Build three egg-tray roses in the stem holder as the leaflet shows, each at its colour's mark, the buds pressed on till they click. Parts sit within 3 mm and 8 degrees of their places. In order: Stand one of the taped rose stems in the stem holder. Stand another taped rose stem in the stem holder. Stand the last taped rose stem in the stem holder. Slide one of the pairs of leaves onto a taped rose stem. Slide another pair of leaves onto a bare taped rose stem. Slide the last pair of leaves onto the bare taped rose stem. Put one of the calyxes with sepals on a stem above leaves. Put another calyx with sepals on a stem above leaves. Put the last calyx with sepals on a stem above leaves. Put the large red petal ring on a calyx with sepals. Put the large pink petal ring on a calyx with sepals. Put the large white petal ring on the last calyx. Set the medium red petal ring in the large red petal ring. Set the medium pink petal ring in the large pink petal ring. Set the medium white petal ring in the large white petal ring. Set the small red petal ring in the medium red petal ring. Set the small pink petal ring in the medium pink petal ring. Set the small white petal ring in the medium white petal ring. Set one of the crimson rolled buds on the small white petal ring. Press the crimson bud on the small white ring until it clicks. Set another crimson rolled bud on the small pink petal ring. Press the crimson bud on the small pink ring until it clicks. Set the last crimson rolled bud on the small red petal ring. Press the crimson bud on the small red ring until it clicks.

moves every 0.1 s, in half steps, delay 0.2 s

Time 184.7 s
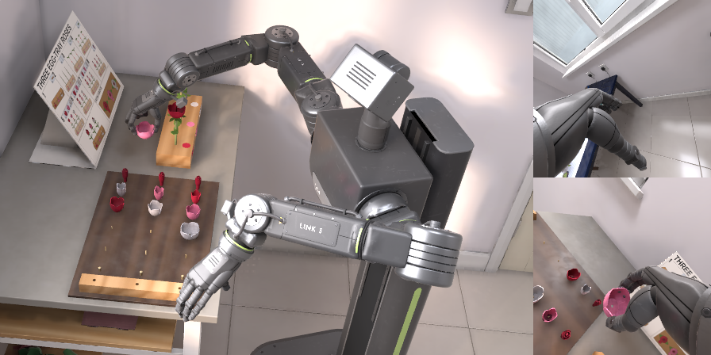C540 R448801646499600500401499483040t512511605i520563605m505563605r491535548l482535544e535758689 L496763470500600500580500560081t513510603i518411604m503410605r489410602l476412586e585710456

R543456627500516500500
R543470631500516500500
R544482633502516500500
R544490635502516500500
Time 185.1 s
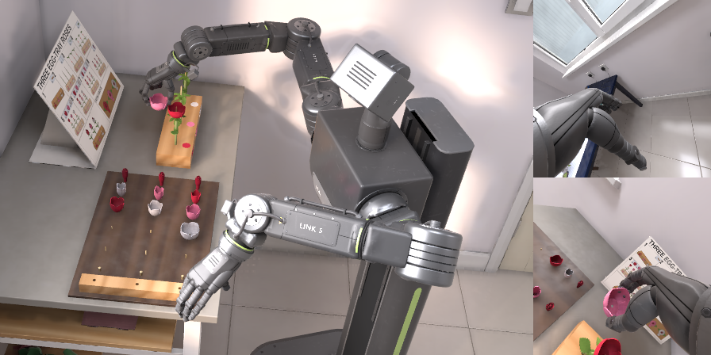C540 R455792667499600499400499492040t512511605i520563605m505563605r491535548l482535544e548753692 L496763470500600500580500560081t513510603i518411604m503410605r489410602l476412586e585710456

R544494633502516500500
R543496631502516500500
R539498614500514500500
R531498591500510500500
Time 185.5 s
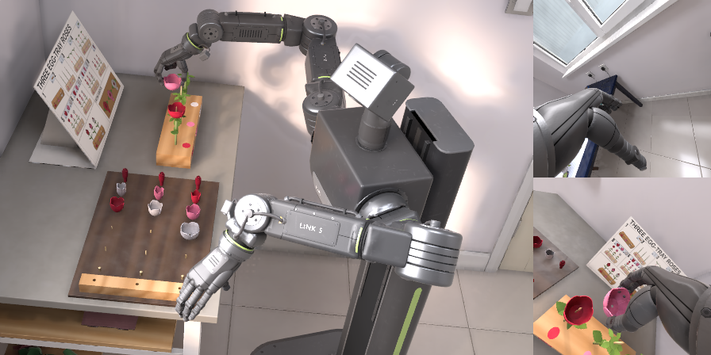C540 R462791689500600499400500501040t512511605i520563605m505563605r491535548l482535544e559750692 L496763470500600500580500560081t513510603i518411604m503410605r489410602l476412586e585710456

R520498555
R511498526
R504498507502502500500
hold
